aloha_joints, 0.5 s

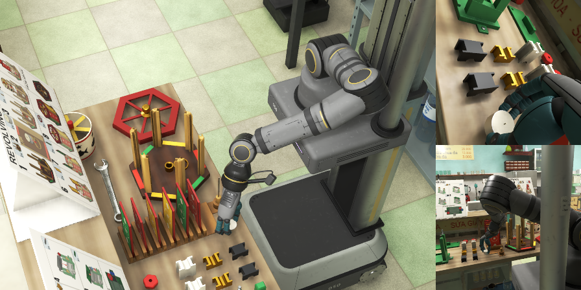R joints -87 61 -69 114 107 49 -74, 438 262 40, -10 1 -100, 80 59 -7, 27, tips 13 18 104, 18 57 105, 3 58 105. Torso joints 537. Base. Camera 826 1087 1507, -24 -57 -78, -93 37 1
[-1.524, 1.068, -1.207, 1.996, 1.872, 0.857, -1.287, 0.33, 0.013, 0.018, 0.104, 0.018, 0.057, 0.105, 0.003, 0.058, 0.105, 0.537, 0.000, 0.000, 0.000]

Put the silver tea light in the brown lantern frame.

[-1.387, 0.888, -1.389, 1.879, 1.539, 1.232, -1.498, 0.15, 0.013, 0.026, 0.103, 0.017, 0.052, 0.104, 0.003, 0.055, 0.104, 0.536, 0.000, 0.000, 0.000]
